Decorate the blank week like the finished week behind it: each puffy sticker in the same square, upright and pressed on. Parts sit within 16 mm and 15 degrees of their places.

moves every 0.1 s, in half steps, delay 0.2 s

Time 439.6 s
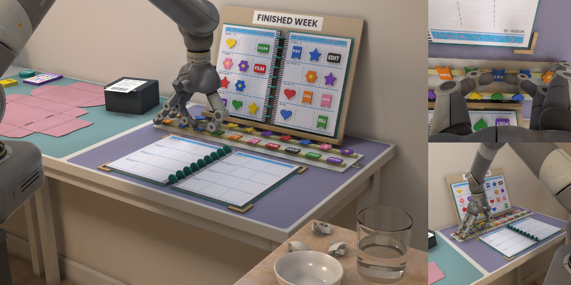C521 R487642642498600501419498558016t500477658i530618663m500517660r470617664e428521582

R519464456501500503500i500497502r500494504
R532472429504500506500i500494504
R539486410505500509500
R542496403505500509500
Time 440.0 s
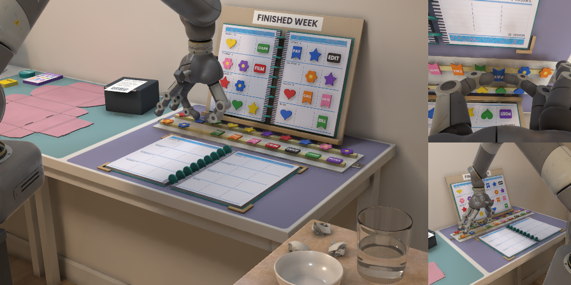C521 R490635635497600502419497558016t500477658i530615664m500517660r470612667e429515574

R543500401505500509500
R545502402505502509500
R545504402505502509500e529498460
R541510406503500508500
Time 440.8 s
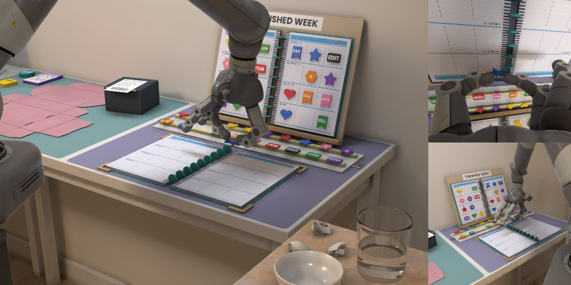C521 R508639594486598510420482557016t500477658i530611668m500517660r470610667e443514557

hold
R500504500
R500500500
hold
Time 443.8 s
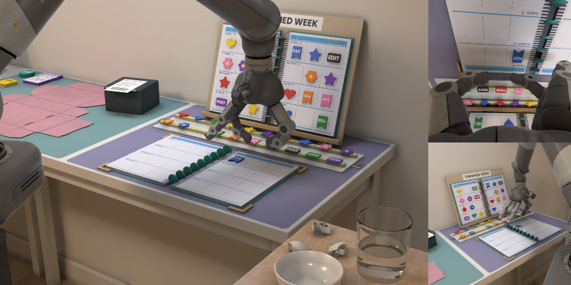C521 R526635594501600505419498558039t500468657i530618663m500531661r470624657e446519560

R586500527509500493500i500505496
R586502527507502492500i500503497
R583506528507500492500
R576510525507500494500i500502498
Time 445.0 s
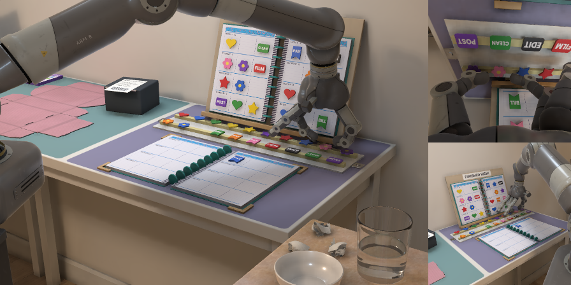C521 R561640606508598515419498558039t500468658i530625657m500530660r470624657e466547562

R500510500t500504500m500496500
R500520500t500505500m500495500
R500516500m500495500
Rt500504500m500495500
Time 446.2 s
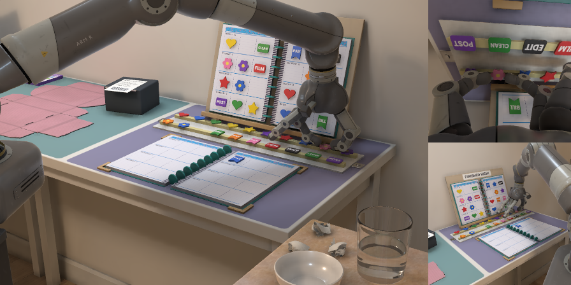C521 R561643607509598515419498558024t500472657i530625657m500519660r470624657e467548562

R494470500i500493506r500495504
R484462502i500493505r500496503e480468507
R458464503r500496503
R429472505r500496503
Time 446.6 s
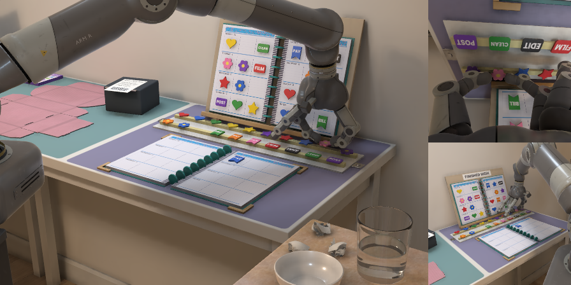C521 R560638606509598515419498559024t500473658i530617664m500520660r470619661e464544562

R412484504i500498501m500496498
R405494508i500498501r500497503
R403500507
R401500506r500497503
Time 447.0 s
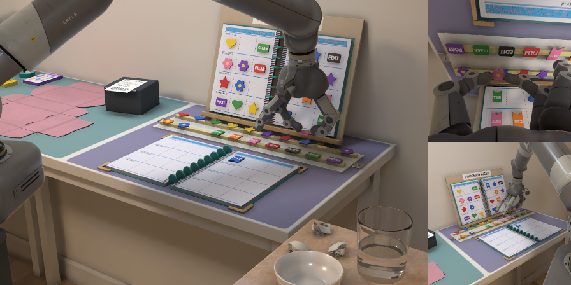C521 R544634607509598516419498559024t500473658i530611667m500520660r470615664e452526562

R401500506501500503500t500503499r500496503
R403500505
R403500505
R403500507499500504500
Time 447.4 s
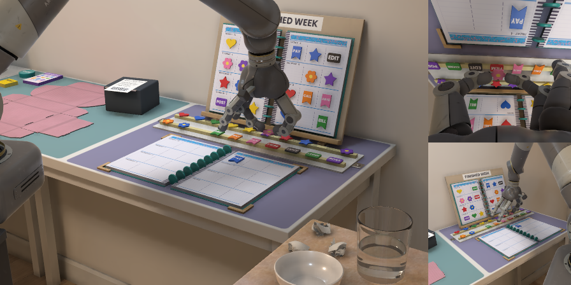C521 R523634608509598516419498559024t500473658i530610668m500520660r470612667e439513560

R403500507
R403500507501500503500e445466493
R403500505
R403498505
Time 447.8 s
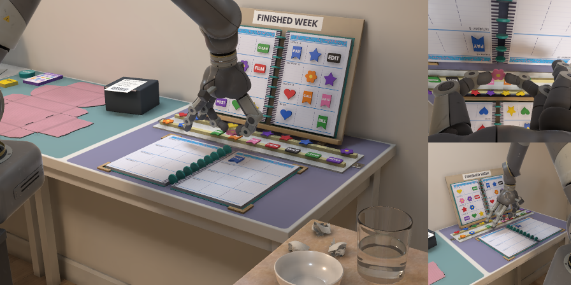C521 R501634610508598516419497559023t500473658i530610668m500520660r470611668e427504558

R405500508
R405502508
R403506507500500504500
R410512505
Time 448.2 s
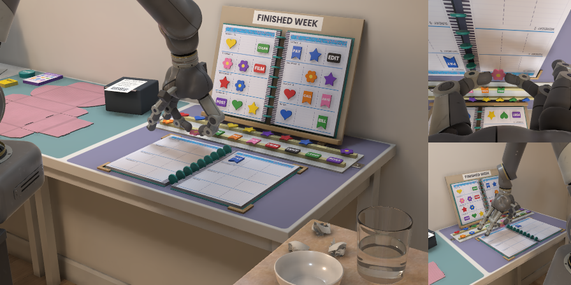C521 R477634611508598517419496559023t500473658i530610668m500520660r470611668e415498554

R432528503
R455542504
R480538503
R494526500m500497499
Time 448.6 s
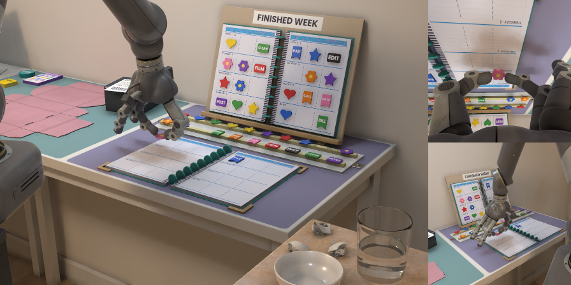C521 R462638611506598517419495559023t500473658i530610668m500520660r470611668e411497554

R499512497
hold
hold
R500502500t500502499m500497499
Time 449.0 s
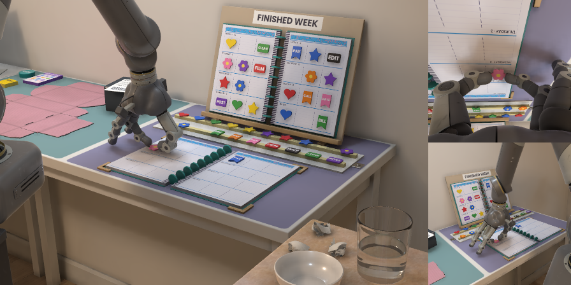C521 R460643611506598517419495559023t500473658i530610668m500520661r470611668e412498556

R502506501t500501500m500499500
Rt500499500m500501500
Rt500497500m500502500
Rt500496500m500504500
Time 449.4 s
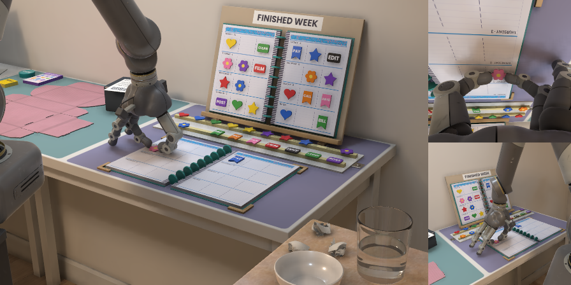C521 R460644612506598517419495559024t500473658i530610668m500521661r470611668e413498557

R499498502t500493500i500505497m500509500r500505496
R499490504495500507500t500496500i500510493r500509493
R493484506488498515500i500511492m500506499r500511492
R481488516486498520500i500509493r500509493
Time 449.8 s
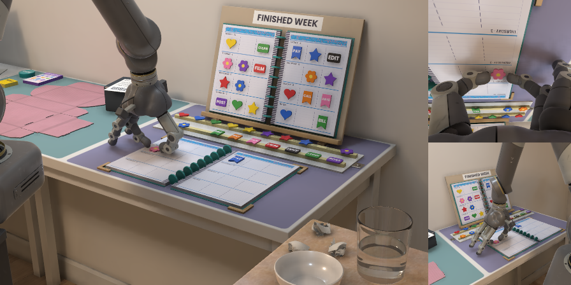C521 R460643612504599516419494559036t500468658i530614665m500527661r470614665e413498557

R468498526486500518500i500506495r500506495
R475514520491500512500
R491524507t500501500r500504496
R500518500i500501499
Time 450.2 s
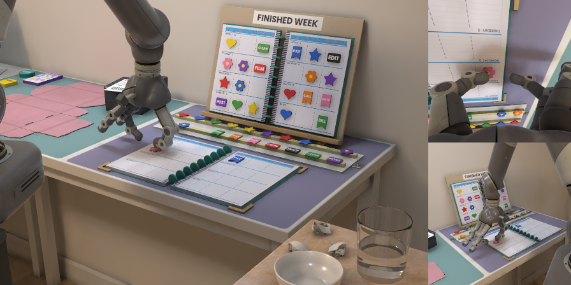C521 R455643616492599506420490559039t500467658i530623658m500530660r470621660e414501562

hold
Rt500498503r500503497
hold
R497508501t500498504
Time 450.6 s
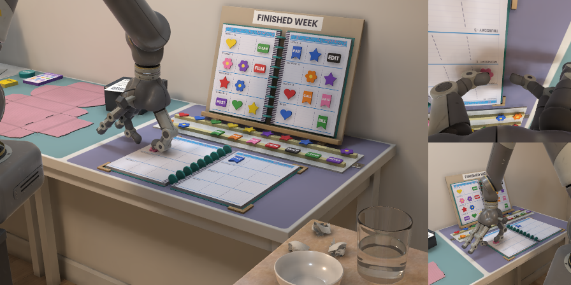C521 R455644615493600506420491559037t500469656i530624657m500530660r470621660e415502563

R500490504t500497504
R505472510t500497504r500503497
R519458529500500500500t500499502
R530456548497500497500t500501499
R539474565497500497500r500503497
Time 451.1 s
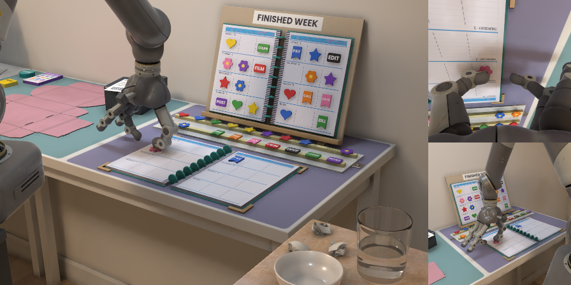C521 R456640617492600506420490559040t500467659i530624657m500530660r470620661e414501562

R545490571497500497500e513532550
R549498573496498494500r500503497
R546502574496498494500r500503497
R543506571498500495500r500503497
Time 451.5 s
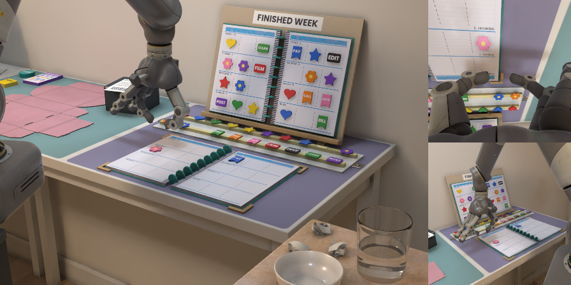C521 R465635632495600503420494559039t500468658i530624657m500530660r470618663e416508572

R542512564500500496500
R529522546r500505496
R517528528501500498500
R508520512
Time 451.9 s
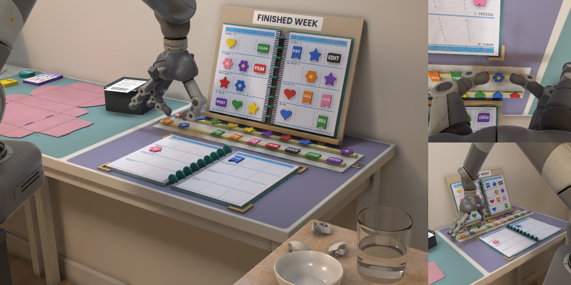C521 R474637647498600501419498559038t500468658i530624657m500530660r470616665e421518582

R503510503r500505496
Rr500505496
R500502500
hold
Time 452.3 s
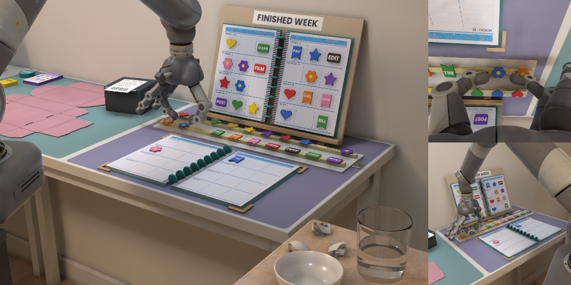C521 R476641649498600501419498559038t500468658i530624657m500530660r470622660e422520584

Rr500502498
Rt500504500m500496500r500502498
R498510499t500505500m500495500
R498518499m500495500r500502498
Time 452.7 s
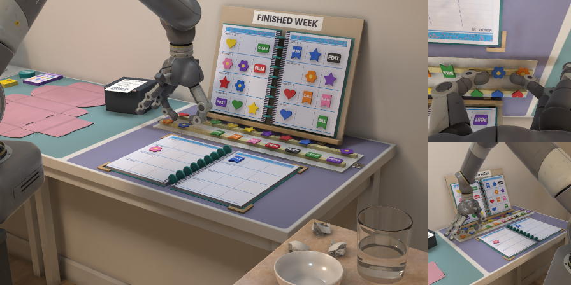C521 R476641649498600501419498559038t500468658i530624657m500530660r470623659e422520584

R501514498t500504500m500495500
R501504498m500495500
Rt500497500m500495500
Rm500495500
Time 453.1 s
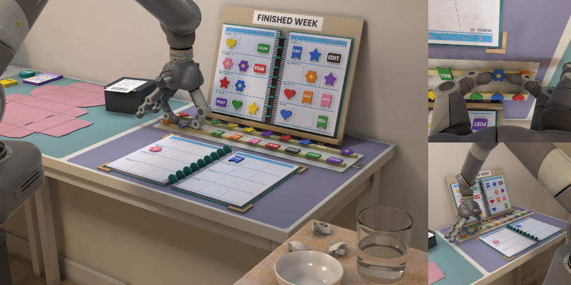C521 R476643649499600501419498559026t500473658i530624657m500523660r470622659e423521585

Rm500495500
Rt500501500m500499500
Rt500503500i500497503m500498499r500501499
R503500499t500503499i500493506r500498501
R503494499t500503499i500493506m500497498r500497503
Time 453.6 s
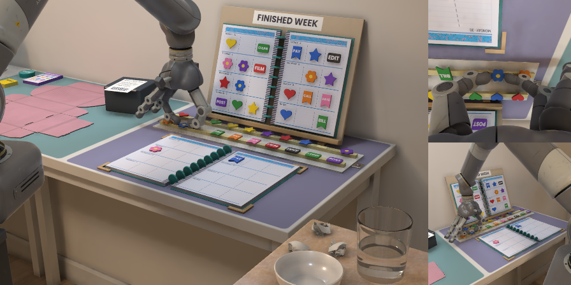C521 R475643649499600501419498559025t500472658i530624657m500520660r470622660e423521585

R501484498i500494505r500497502
R498470495i500495504
R495462485i500495503r500499500
R490464460i500497502m500497499r500495503
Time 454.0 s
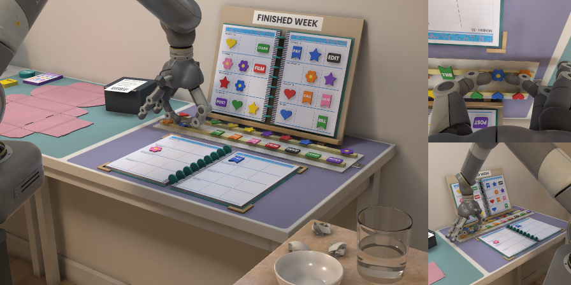C521 R476641649499600501419498559024t500473658i530617663m500520660r470617663e422519583

R483472433i500497502r500494504
R479484417i500497502
R477494410
R476500407
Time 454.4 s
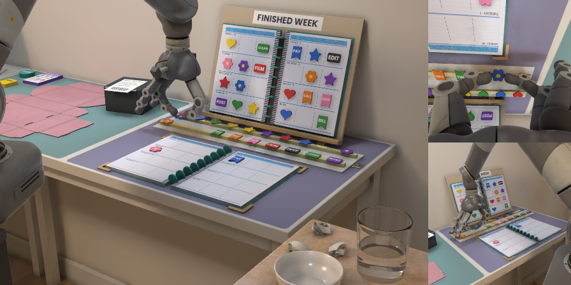C521 R472634635499600502419498559024t500473658i530612667m500520660r470612666e418509574

R477500405
R477500405
R476502407499500502500
R476506407
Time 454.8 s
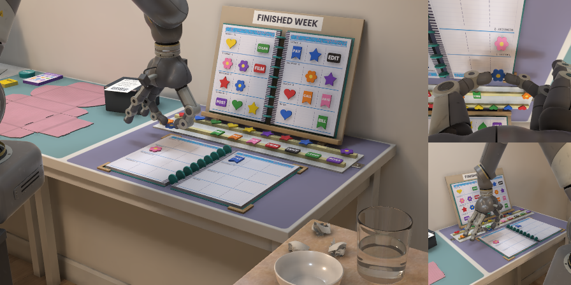C521 R468634617499600502419498559024t500473658i530611668m500520660r470611667e414501561

R479514412
R484532436e494494487
R490544460e507506509
R496538483
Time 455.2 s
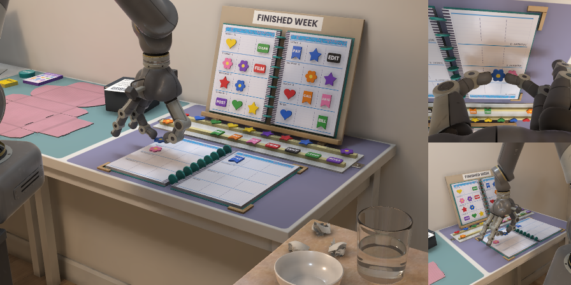C521 R464636597498600502419497559024t500473658i530611668m500520660r470611667e411497553

R498526493
R499512497
R500504500
hold
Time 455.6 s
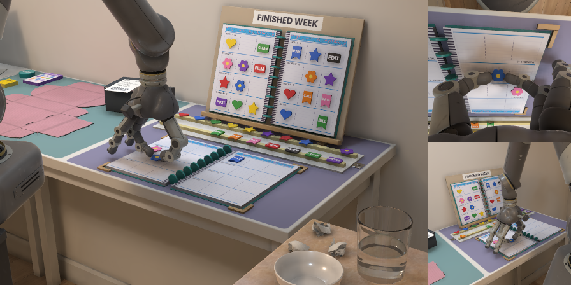C521 R463644593498600501419498559024t500473658i530611668m500520660r470611667e413498555

hold
R500502500
R500506500t500501500m500499500
Rt500499500m500501500
Rt500497500m500502500
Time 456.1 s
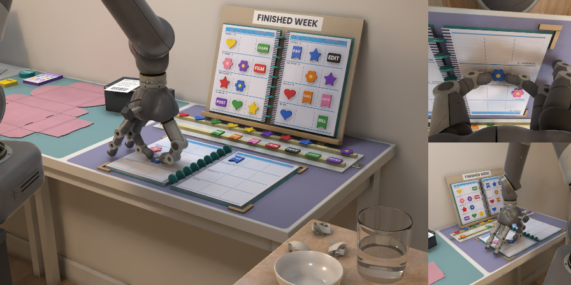C521 R463644593498600501419498559024t500473658i530611668m500520660r470611667e414498555

Rt500496500m500504500
R500498500t500494500i500505496m500509500r500505497
R497488501503500503500t500497500i500509493r500509494
R493480506506500507500i500511492r500510492
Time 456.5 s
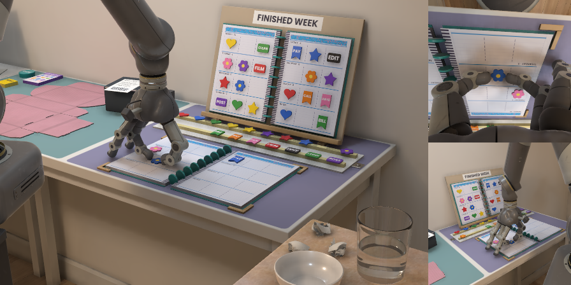C521 R463644593498600501419498559031t500469658i530611667m500524660r470612667e414498555

R479486515505500509500i500509494r500508494
R467498524505500509500i500506495
R476514518r500504497
R493524506i500502498
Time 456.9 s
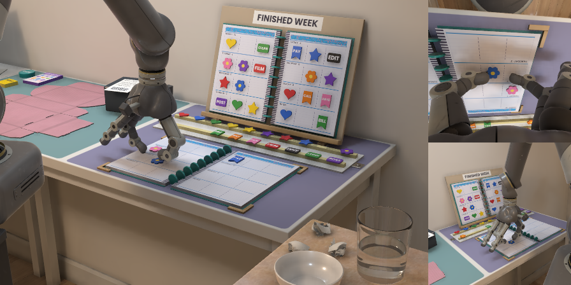C521 R458642597492600505419491559038t500468658i530623659m500529660r470623658e413497553

R500518500i500503497
Ri500503497
Rt500498503i500505496
Rt500498504
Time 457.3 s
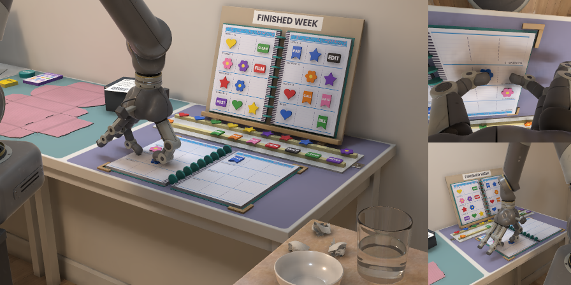C521 R457644597493600506420491559037t500469655i530620661m500529660r470624658e414498555

R499506502i500505496
R500486506i500504496
R505466515t500497504i500502498
R519456540503500499500t500499501
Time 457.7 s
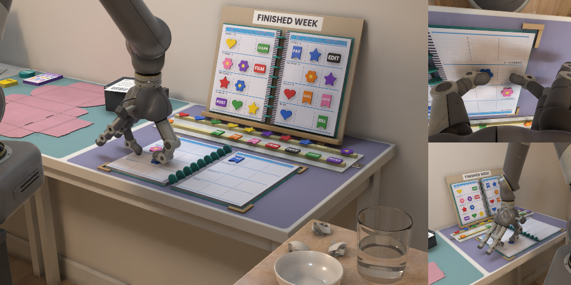C521 R457642598492600505419491558038t500468659i530624658m500529660r470624658e413498554

R530458566503500497500t500501499
R536478585501500496500
R542494591502500494500
R543500594503500493500
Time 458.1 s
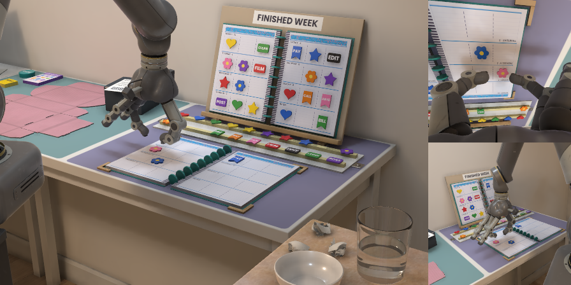C521 R463635611495600507419492558038t500467659i530625657m500529660r470624658e413499557

R541500593506500491500
R541500593506500491500
R541500593504500491500
R540500595504500491500e510540556
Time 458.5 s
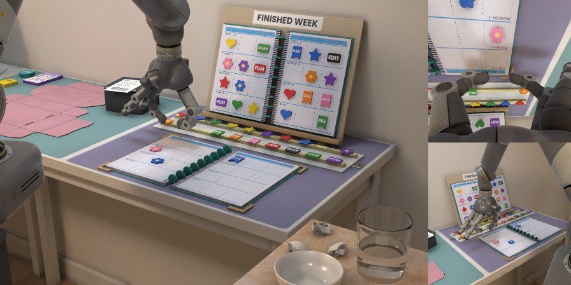C521 R473635634500600509419495558038t500468658i530625657m500529660r470624658e418506568

R541500593506500491500e510544556
R540502591505500493500
R537508581504500495500
R528520560
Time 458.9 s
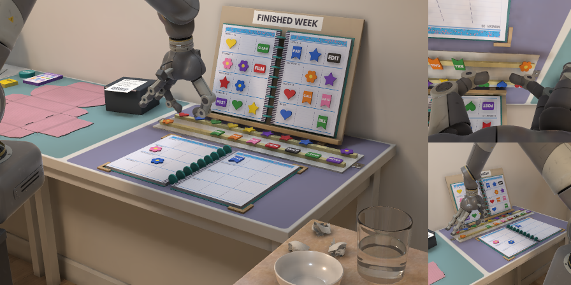C521 R482635655505599511419498558038t500468658i530625657m500529660r470624658e421517581

R517528539501500496500
R510522519
R504512506
R501504498
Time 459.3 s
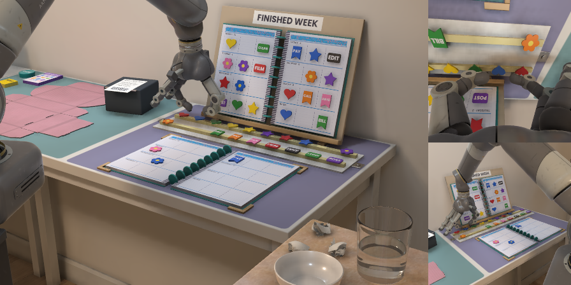C521 R485640663507599511419499558038t500468658i530625657m500529660r470624658e424525588

hold
R500500500
hold
R500502500t500505500m500496500
R500512500m500495500
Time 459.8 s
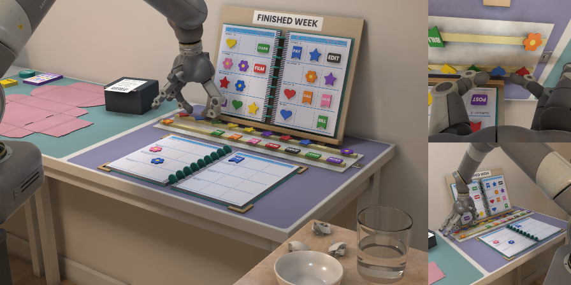C521 R485640663507599512419499558038t500468658i530625657m500529660r470624658e424525588

R500520500t500505500m500495500
R500514500t500504500m500495500
Rm500495500
R500502500502500501500t500502500m500495500
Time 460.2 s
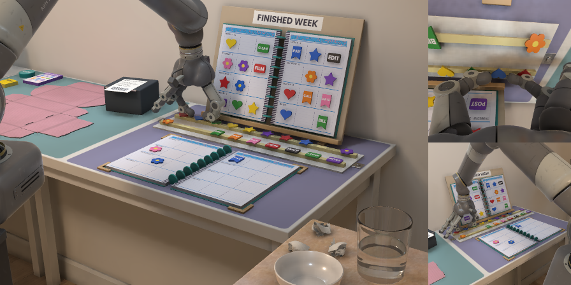C521 R485643663507599512419499558028t500473658i530625657m500524660r470624658e425526588

Rt500498500m500495500
Rt500499500m500499500
Rt500501499i500497503m500497498r500499501
Ri500493506r500496503
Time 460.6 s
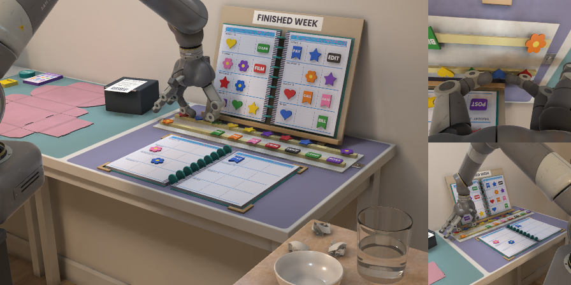C521 R485643663507599513419498558024t500473658i530625657m500520661r470624658e425526588

R500500500t500502499m500497498r500495504
R500492500r500495504
R501484498i500495504r500493505
R501470492i500495504r500493505
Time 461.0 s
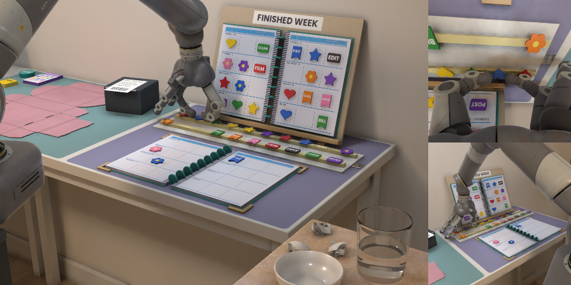C521 R485642663507599513419498558024t500473658i530618662m500521660r470619662e425526588

R499462480
R499464452501500503500r500496503
R500474423
R499486403503500503500
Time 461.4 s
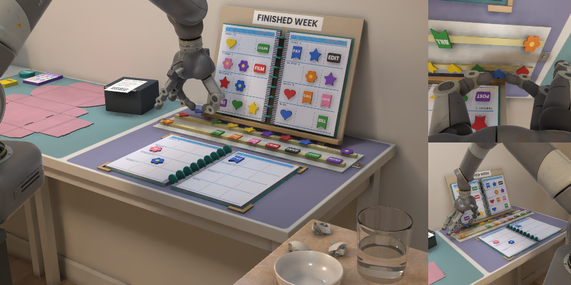C521 R485636657506599513419497558024t500473658i530614666m500521660r470613666e424520583

R498496396502500505500
R499500392502500505500
R501500393502500505500
R499500392502502505500e496468445
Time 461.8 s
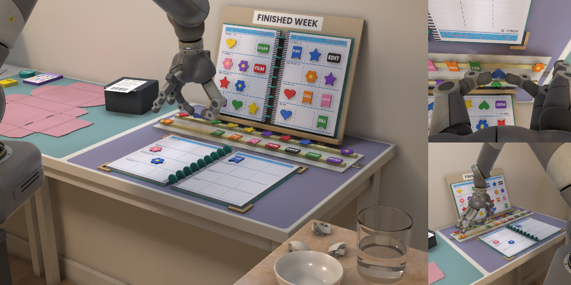C521 R485634635504599516419494558024t500473658i530614666m500521660r470611668e424509568

R499500392502500505500
R499500392502500507500
R502500391502500507500
R501500393504500506500
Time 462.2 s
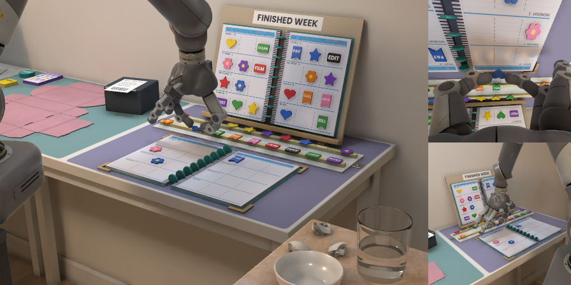C521 R486634608499598518420489558024t500473658i530614666m500521660r470611668e423502555

R498500394502500505500
R499500392502500505500
R498502394502500505500
R499504392502500505500
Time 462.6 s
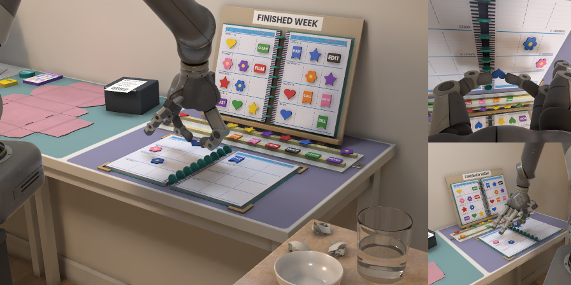C521 R486634587496598521420485558024t500473658i530614666m500521660r470611668e423498543

R501508399500500504500
R501524421500500504500
R500538446
R500538472
